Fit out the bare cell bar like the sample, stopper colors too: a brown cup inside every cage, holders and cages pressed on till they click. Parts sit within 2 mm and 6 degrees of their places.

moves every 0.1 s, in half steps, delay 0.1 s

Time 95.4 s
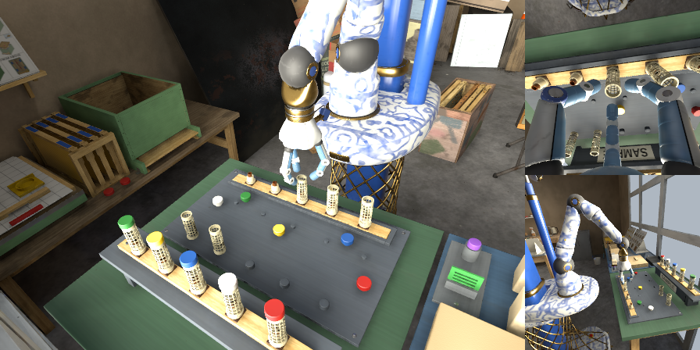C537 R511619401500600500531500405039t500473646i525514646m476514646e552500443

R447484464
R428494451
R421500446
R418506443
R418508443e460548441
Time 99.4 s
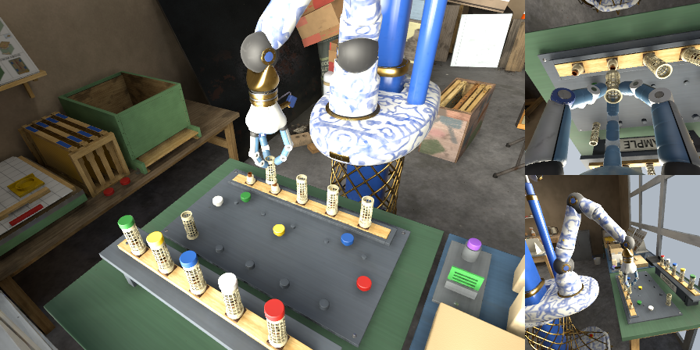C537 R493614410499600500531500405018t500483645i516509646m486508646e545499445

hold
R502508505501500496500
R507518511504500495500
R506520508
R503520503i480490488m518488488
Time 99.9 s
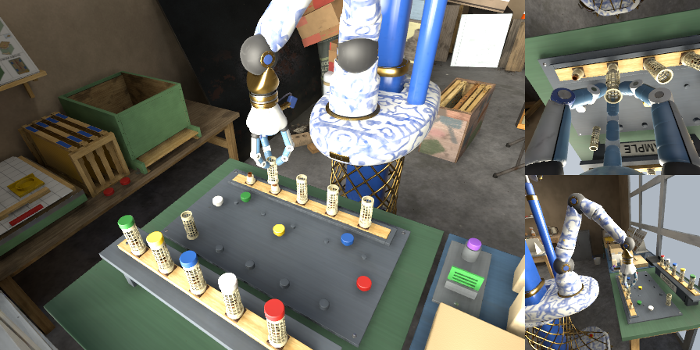C537 R494616412502600501531501405018t500483645i516509646m486508646e545500443

R502522501
R500522500
R500522500
R500522500
R500518500
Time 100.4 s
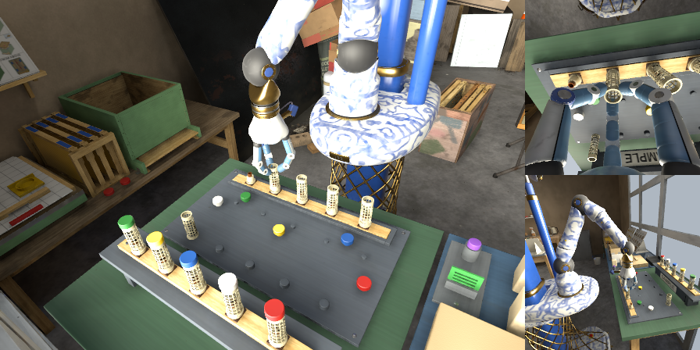C537 R494622412502600502531501405018t500483645i516509645m486508646e543502439

R499516502
R500516500
R502514501
hold
hold
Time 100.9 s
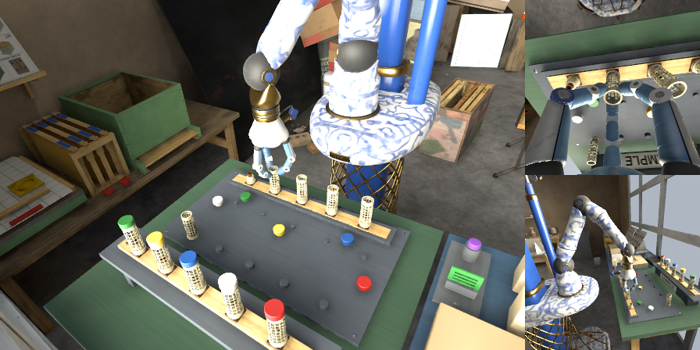C537 R494624412502600502531501405018t500483645i516508644m486508645e542503438

R500506500t500511495i486492493m515492492
R500500500t500504498i495497498m505497498
Rt500499500i500501500m499500500
R499502502t500499500i500501500m499500500
Rt500499500i501501500m499501500
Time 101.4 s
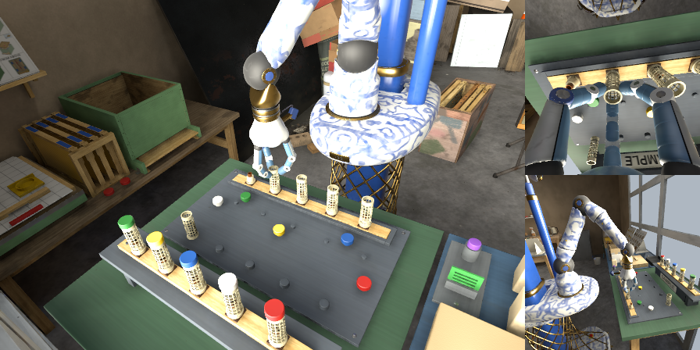C537 R494623412502600502531501405022t500481645i518510645m484509645e542503439

R500498500t500498500i501501500m499501500
R500486500497500501500t500494500i505503500m494503500
R500472500497500503500t500493501i507504501m492505501
R500466500497500503500t500494501i505503501m493504501
R495468496t500496501
R473476482
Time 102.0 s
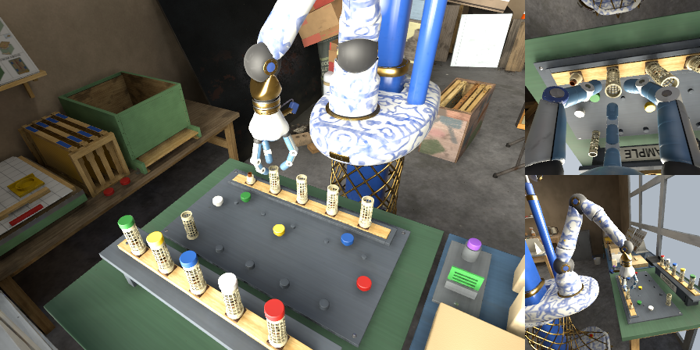C537 R494619412500600500531500405037t500474646i524513646m477513646e544500443

R446484466
R428494451e471534443
R420500446
R418506445
R415508446
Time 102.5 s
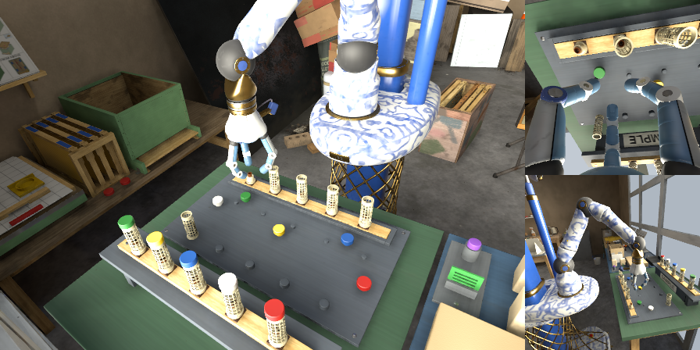C537 R480615403501600500531500405039t500472647i524513646m476514646e538506434

R416510444
R418510443
R416512444
R417512447e442570466
R428512453
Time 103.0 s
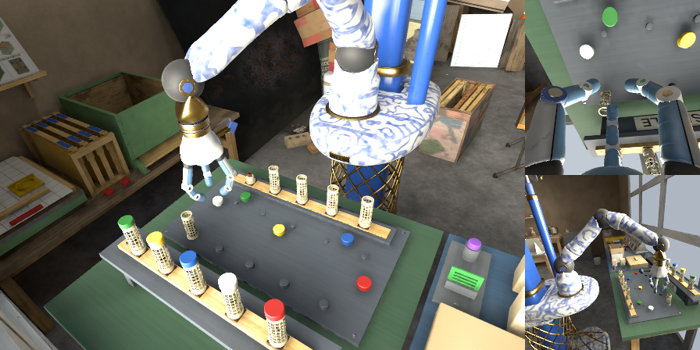C537 R457617388501600501531501405039t500472647i524513646m476514646e522522422

R446510462
R469504480
R489502494
hold
hold
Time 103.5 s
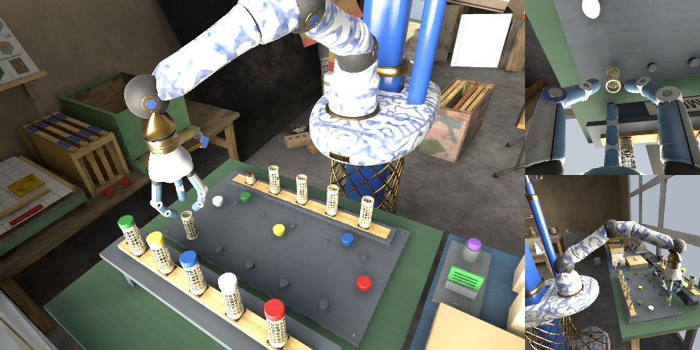C537 R445619380501600500531500405039t500472647i524513646m476514646e513534418

R499520497t500503500i499500501m502499501
R499538497t500505500i497498501m504498501
R500538500t500505500i496498500m504498500
R499522502t500505500i495497500m505497500
R499510502t500505500i495497500m505497500
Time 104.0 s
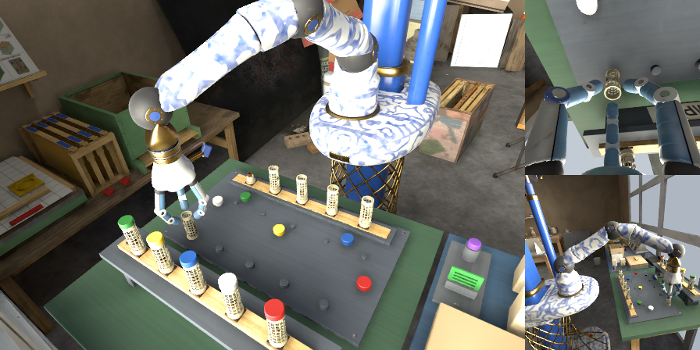C537 R445625380500600500531500405033t500476647i522512647m479512647e512536417

R500504500t500505500i495498500m505497500
Rt500505500i495497500m505497500
Rt500505500i495497500m505497500
Rt500504498i495497497m506497497
R500498500t500510495i487492492m514492492
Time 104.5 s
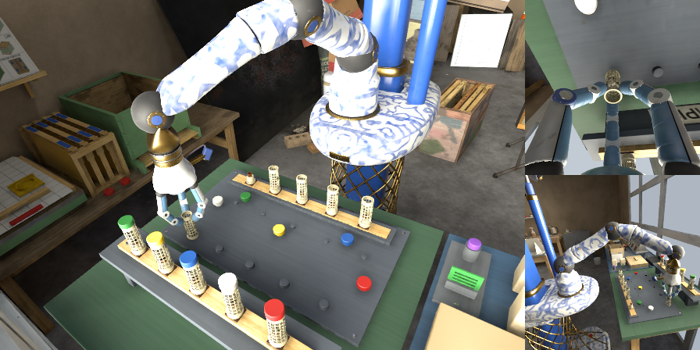C537 R445626380500600500531500405021t500482647i517510648m484509648e512537417

R500486500t500516491i479488487m521488486
R504474506t500517491i478488487m521487486
R522470529
R540470555
R554472575e553426530
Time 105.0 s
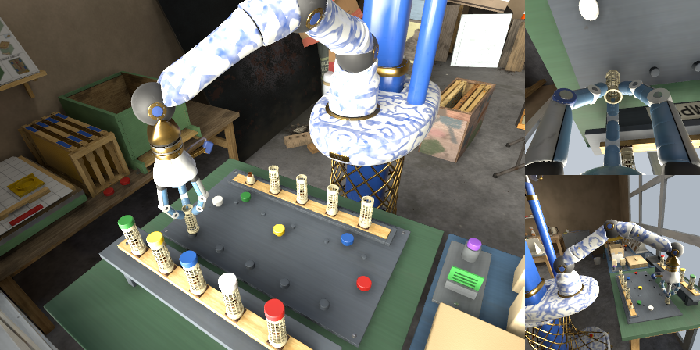C537 R447622382500600500531500405018t500484646i516508646m486509646e514532419

R563474586i478489487
R566476587
R566478589
R566482589
R565486587
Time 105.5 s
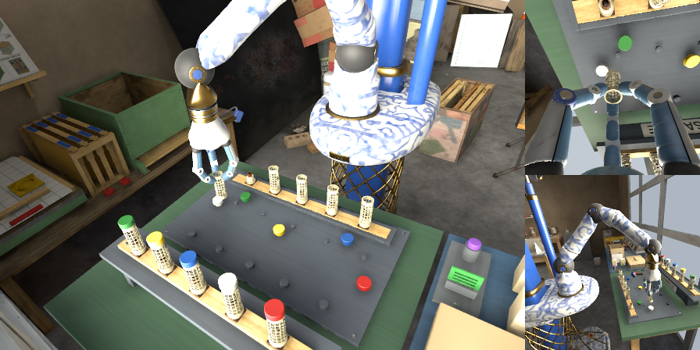C537 R463616404499600499531499405018t500484646i516509646m485509646e528511431

R558490576
R544494560e529472538
R524498534
R509500512
hold
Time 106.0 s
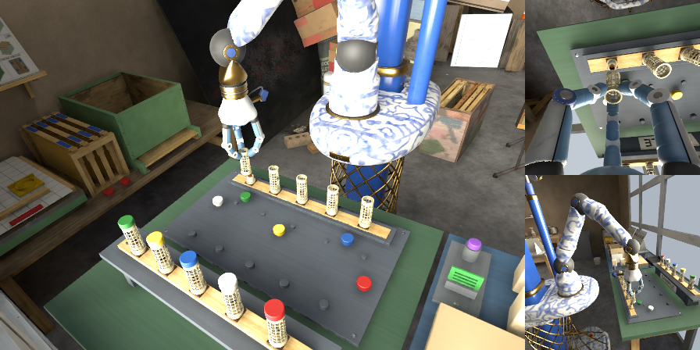C537 R476614422500600499531499405018t500484646i516509646m485509646e537501444

hold
R504508508503500499500
R508516513
R507520511
R503518503
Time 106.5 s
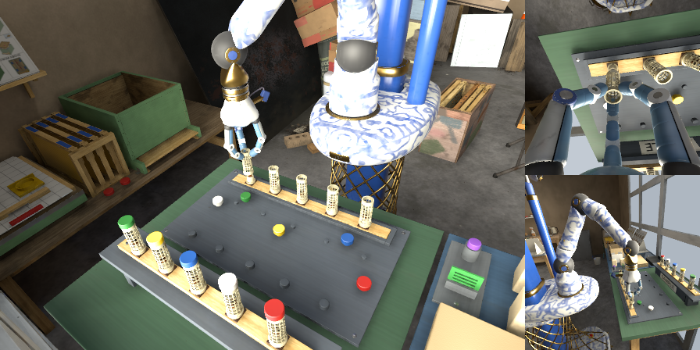C537 R477616423501600501531501405018t500484646i516509646m485509646e536502443

R500522500
R500524500
R499524502
R500520500
R501518498
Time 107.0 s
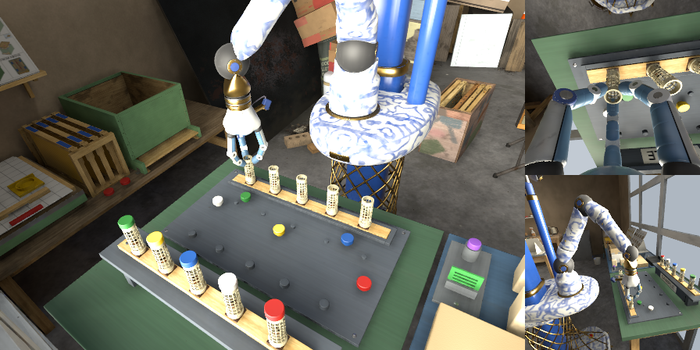C537 R477622424501600501531501405018t500484646i516509646m485509646e534504440

R502516501
R500516500
hold
R500512500
hold
Rt500512494i484491491m516491491
R500506500t500504499i494497498m506497498
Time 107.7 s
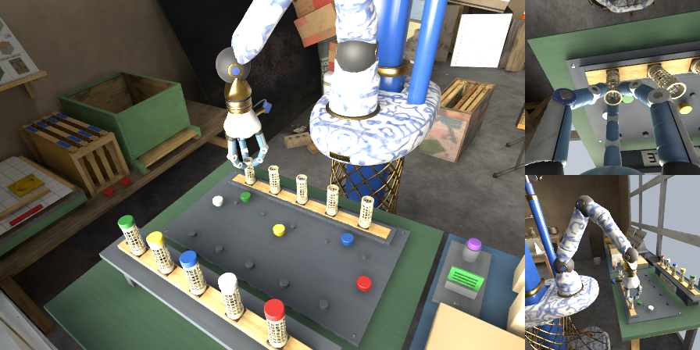C537 R478623424500600501531500405018t500484646i516508646m485509646e533504440

R500500500t500499500i500500501m500500501
Rt500499500i501501500m499500500
Rt500499499m499501499
Rt500498499i501501499m498501499
R499496502t500494500i505503500m495503500
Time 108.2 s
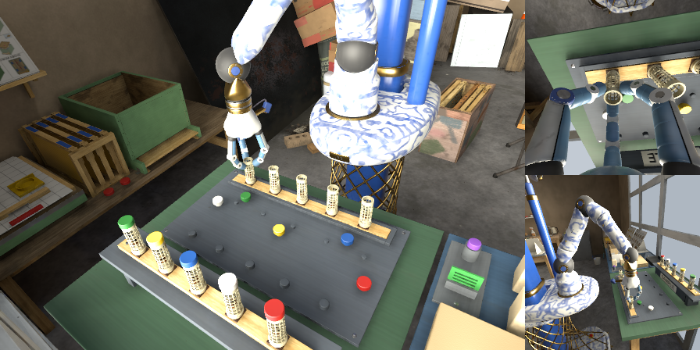C537 R478623424500600501531501405023t500481646i518510646m483510646e533504440

R500486500t500489500i510506500m491505500
R498474495497500501500t500492501i507504501m493504501
R489470473497492501500
R480476448500480500500
R486516438503472499500t500499500
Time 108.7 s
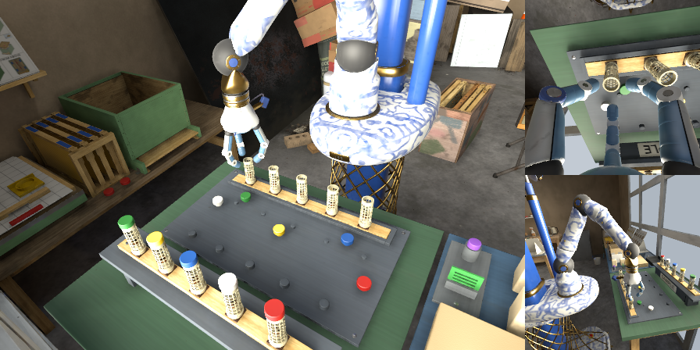C537 R476618420500600500535500406042t500471646i526514647m475514647e535503441

R497554444500472500500m499500500e478536450
R501568460497476501500e478536456
R502560475497480501500
R500536487498488499500
hold
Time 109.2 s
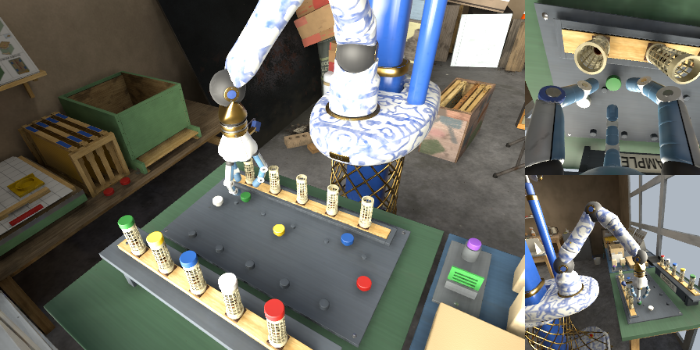C537 R475631408500600500555500416043t500470646i526514647m475515647e529511431

hold
R501500503
R500504500t500502500i497499500m503499500
R500520500t500505500i495497500m505497500
R502538501i495497500
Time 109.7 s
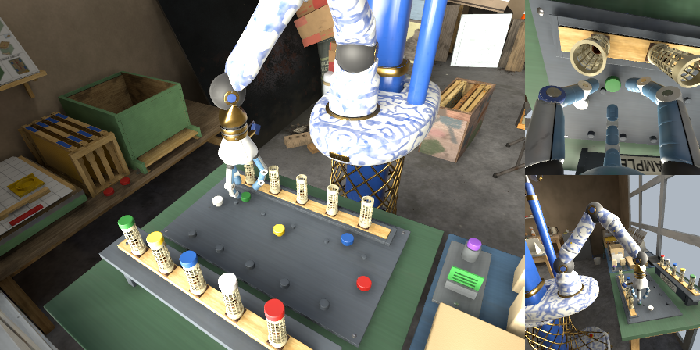C537 R475632408500600500555500417040t500471646i524514647m476514647e528512430

R502536501t500505500i495497500m505497500
R499524502t500505500i495497500m505497500
Rt500504500i495497500m505497500
R500502500t500505500i495497500m505497500
Rt500505500i497499499m503499499
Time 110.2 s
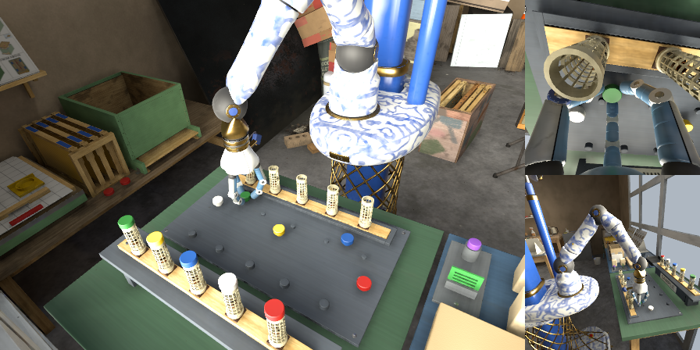C537 R475639408500600500555500417025t500479647i518510647m483510647e525515428

Rt500503498i494497497m505497497
Rt500507496i489494494m511494494
R500498500t500510495i485491492m515491492
R500486500m514492493
R500468500i487492493
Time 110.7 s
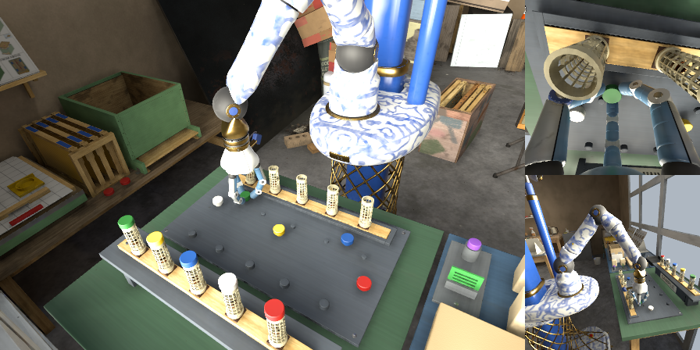C537 R475638408500600500555500417021t500480646i516509646m484509646e525515428

R500446500
R501432503i487493493
R501430509
R501436520e530470530
R504440536
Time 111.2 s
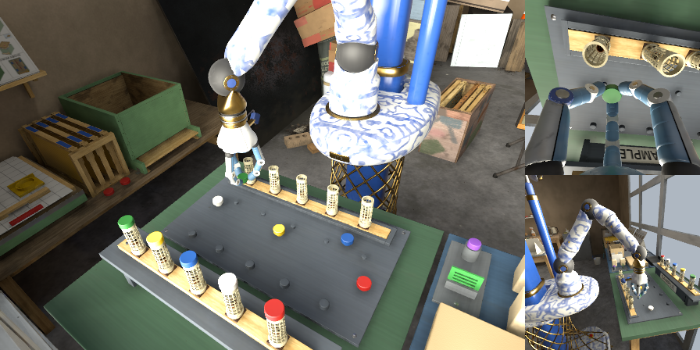C537 R475623410500600499555500417021t500480646i516509646m484509646e531508434

R507446547
R506470549
R505496544
R504506525
R501502509
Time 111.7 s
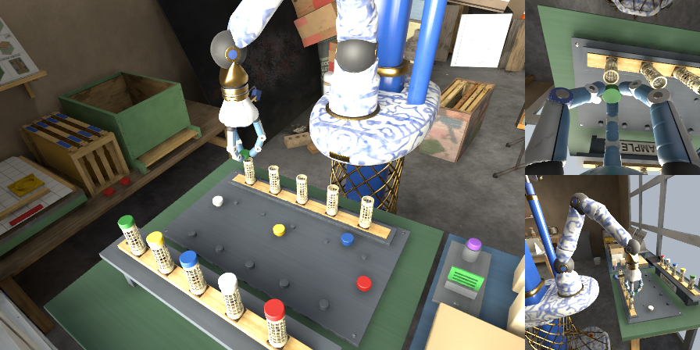C537 R477615421500600499555499417021t500480646i516509646m484509646e536501444

R499500502502500501500
hold
hold
R504504506
R509510512502500501500
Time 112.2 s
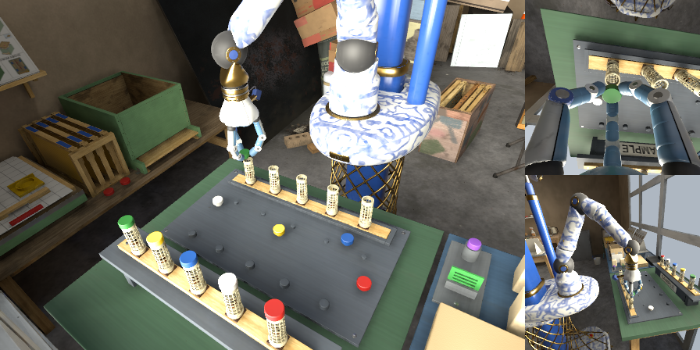C537 R477615422500600500555500417021t500480646i516509646m484509646e536501445

R507512511
R502512505
R499512502
R500512500
R500512500
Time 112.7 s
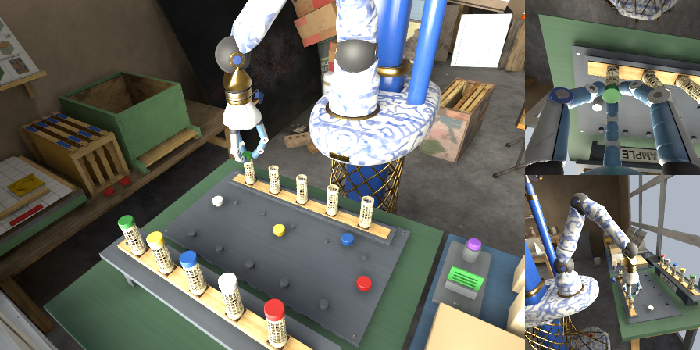C537 R478618423500600501555501417021t500480646i516509646m484509646e535501444

R500510500
R500506500
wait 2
Rt500505498i493496497m507496497
R500498500t500501500i499500500m501500500
Rt500499500i501500500m499500500
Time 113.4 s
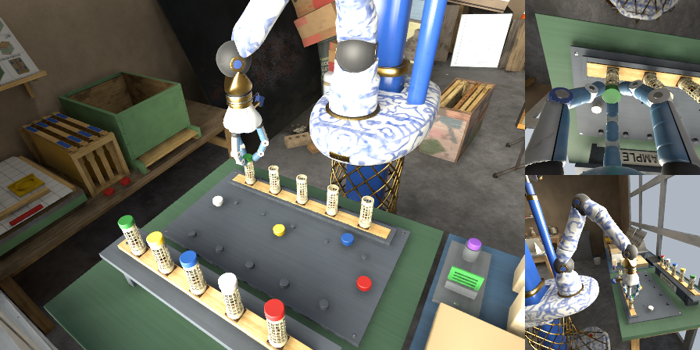C537 R478620423499600501555501417022t500480646i516509646m484509646e534502443

Rt500498500i501501500m499501500
Rt500498499i502501499m498501499
R500498500t500497500
R500486500498500499500t500493500i508505500m493504500
R497474497
R480464484
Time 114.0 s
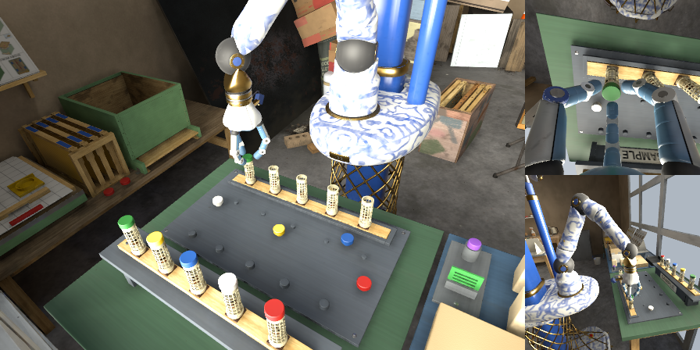C537 R478618423500600500555500417035t500473646i522512646m478512646e535502444

R462466469m497502500
R448498456
R440536449
R438560448e445560434
R444570455e447564441
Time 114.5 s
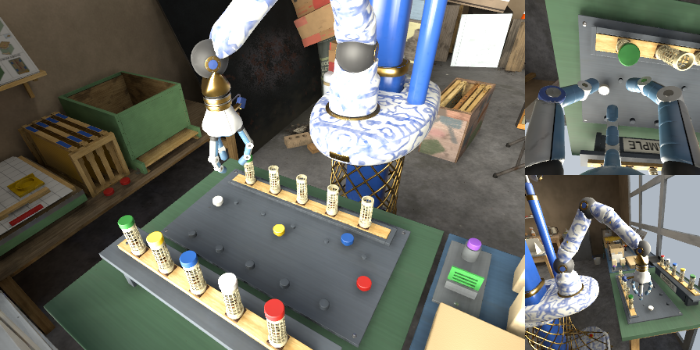C537 R466618413500600501555500417043t500471646i526515647m474515646e529507438

R457568466e454556456
R469558474
R484534486
hold
hold
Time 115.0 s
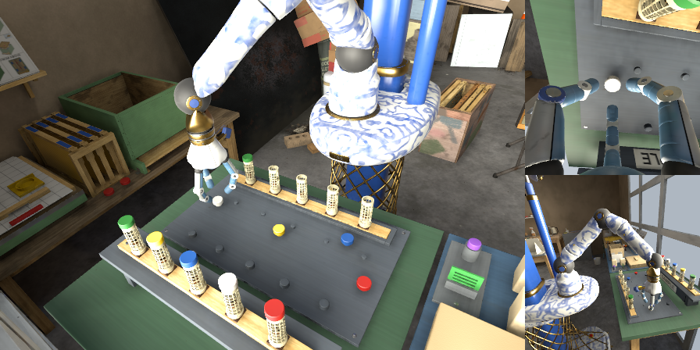C537 R457632406500600501555500417043t500471646i526515647m474515646e518520427

hold
R500520500t500502500i497499500m502499500
R500540500t500504500i496498500m504498500
R500538500i496497500
R499524502t500504500i496497500m504498500
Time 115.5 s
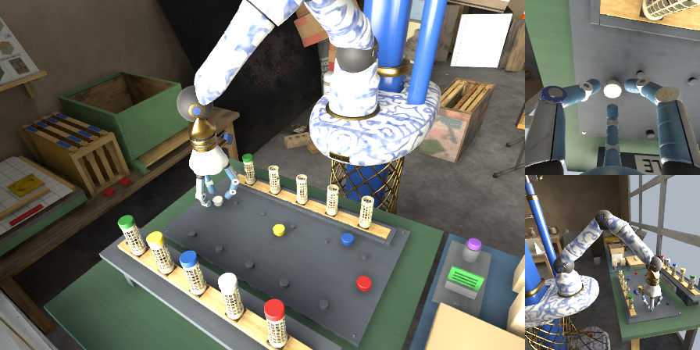C537 R457637406500600500555500417038t500473646i523513647m476514646e517522426

R502510501t500504500i496497500m504498500
Rt500504500i495498500m504498500
R500500500t500504500i495498500m504498500
Rt500504500i495498500m504498500
Rt500504500i495497500m504497500
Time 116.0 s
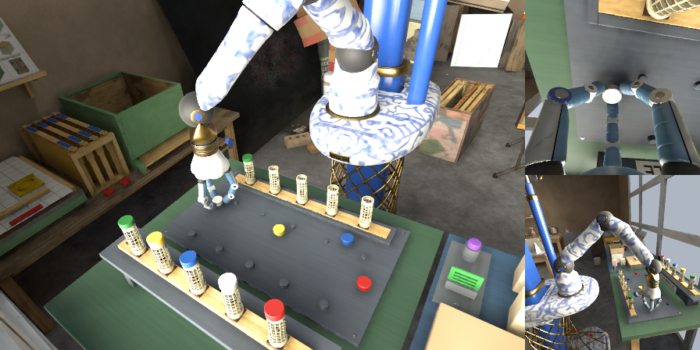C537 R457639406500600500555500417025t500479646i517510647m482511647e516523425

R500496500t500501500i497498499m503498499
R500486500t500505498i492495496m508495496
R505474498t500509495i487492492m513493493
R532468492t500511495i486492492m514493493
R563468484t500510495m513493493
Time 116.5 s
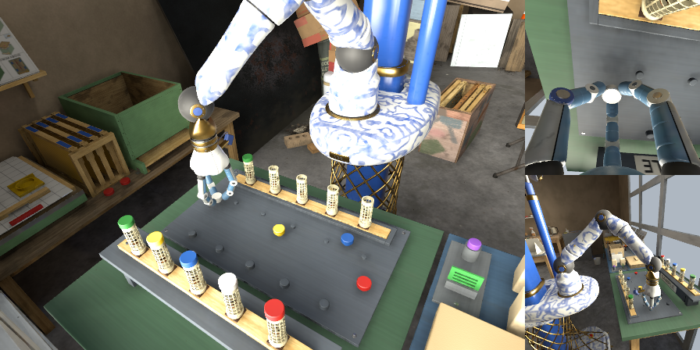C537 R458635405500600500555500417022t500481646i515509647m483509646e517522426

R584466479e566460505
R594464476e573460509
R599466474e571460515
R601466474e567464520
R601468474e564466523
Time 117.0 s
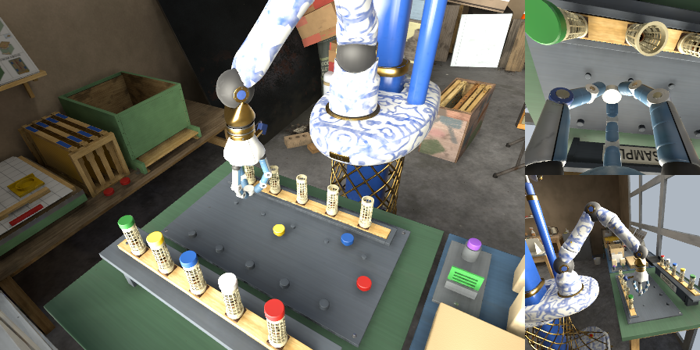C537 R482626399499600500555500417021t500481646i515509647m483509646e534511429

R599468474e561470526
R599470474e558474529
R601470474e552478531
R601472474e549480530
R598476476
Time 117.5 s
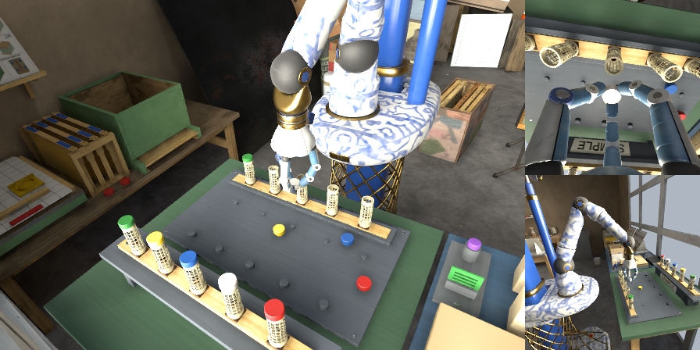C537 R509618392499600500555500417021t500481646i515509647m483509646e550503437

R587484478
R568492482
R538496490
hold
hold
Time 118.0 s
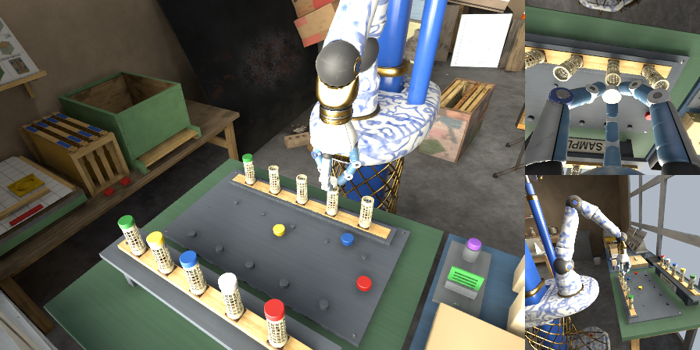C537 R527615388500600500555500417021t500481646i515509647m483509646e558500442

R500500500
hold
R504506508
R506510513501500498500
R507510511
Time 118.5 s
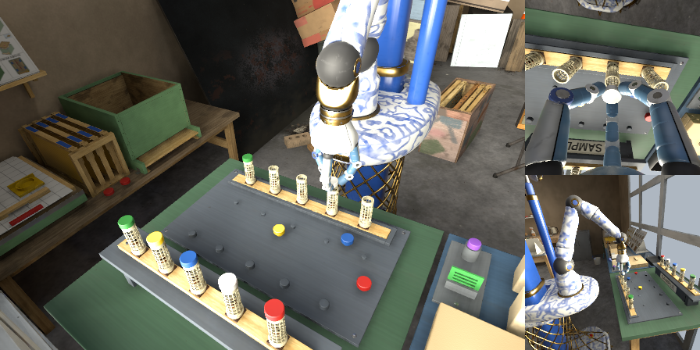C537 R527616389500600500555500417021t500481646i515509647m483509646e558500442

R502512505
R501512503
R500512500
R500512500
R500512500
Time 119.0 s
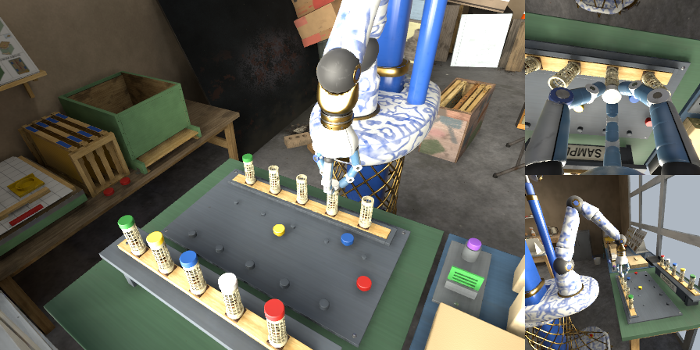C537 R528619390501600500555500417021t500481646i515509647m483509646e558501440

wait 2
Rt500507497i490495495m510496496
Rt500502499i496498498m504498498
R500500500t500499500i501500500m499500500
Rt500499500i501500500m499500500
Rt500498500i501501500m499501500
R500498500t500498500i502501500m498501500
R500484500499500502500t500494500i506504500m495503500
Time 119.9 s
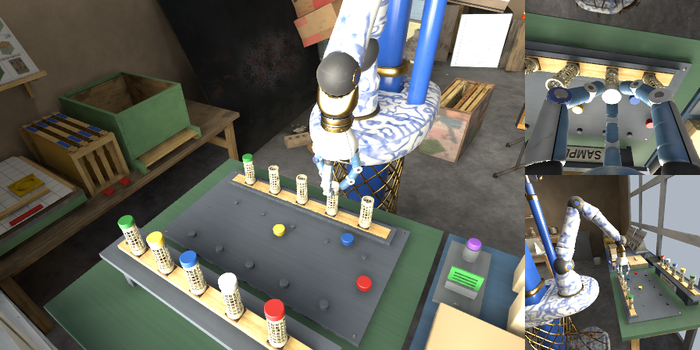C537 R528620390501600500555500417026t500478646i517510647m481510646e558501440

R500472500t500493500i508505500m494504500
R500466500
R500470494
R505486463500502500500t500499501
R510504431
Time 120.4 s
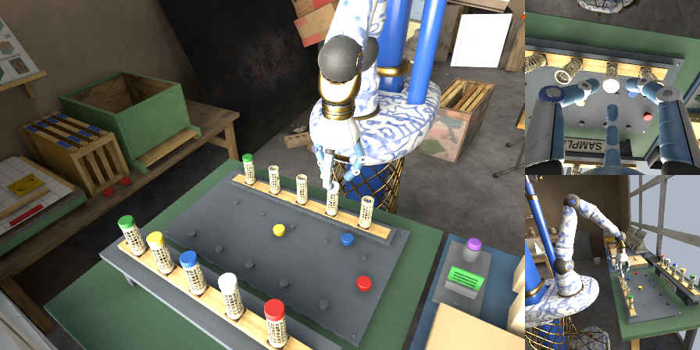C537 R528613389500600500555500416042t500471646i525515647m475514646e558499444

R513524409500504500500
R514534401e520554416
R515542399500504500500
R515546397498504499500
R515548399497504501500
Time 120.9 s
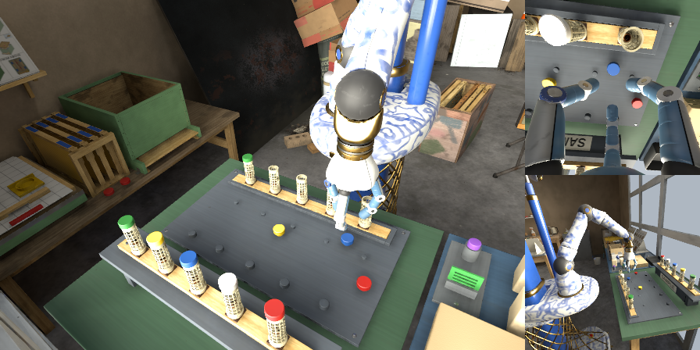C537 R532621363500600501552501415042t500471647i526515647m475514646e562511425

R515546404497504501500
R513542416
R510534431496502499500
R503518461
R502506488
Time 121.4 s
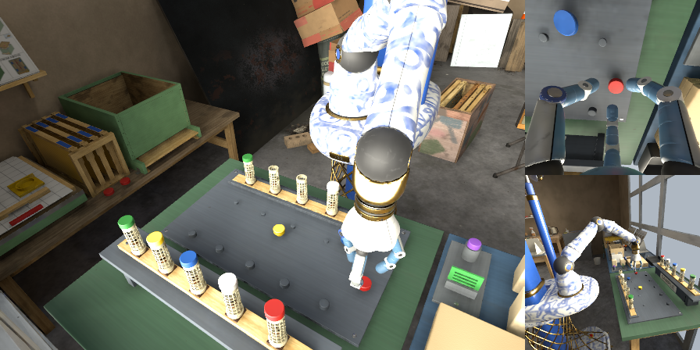C537 R535631341500600501550501413042t500471647i526515647m475514646e562529408

hold
hold
R501520498t500504500i497498500m502499500
R500540500t500506500i495497500m504498500
R500538500t500506500
